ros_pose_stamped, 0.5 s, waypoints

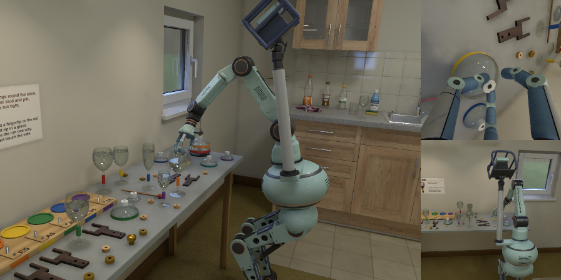R 455 161 90, 7 56 -83, 74 52 42, 30, tips 0 -11 145, 25 14 147, -25 15 147. Base. Camera -323 1780 611, 34 -91 -24, -93 -36 4
pose: {position: {x: 0.4550, y: 0.1613, z: 0.0901}, orientation: {x: -0.399, y: -0.869, z: -0.280, w: 0.086}}
gripper: {position: 0.0302}
thumb: {thumb_x: 0.0000, thumb_y: -0.0113, thumb_z: 0.1453}
index: {index_x: 0.0248, index_y: 0.0141, index_z: 0.1465}
middle: {middle_x: -0.0254, middle_y: 0.0149, middle_z: 0.1469}
base: {forward: 0.0000, left: 0.0000, turn_left: 0.000}

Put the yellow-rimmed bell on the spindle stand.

pose: {position: {x: 0.4542, y: 0.0627, z: 0.2583}, orientation: {x: -0.480, y: -0.827, z: -0.286, w: 0.062}}
gripper: {position: 0.0150}
thumb: {thumb_x: 0.0000, thumb_y: -0.0077, thumb_z: 0.1443}
index: {index_x: 0.0250, index_y: 0.0142, index_z: 0.1470}
middle: {middle_x: -0.0186, middle_y: 0.0109, middle_z: 0.1449}
base: {forward: -0.0002, left: 0.0002, turn_left: 0.000}
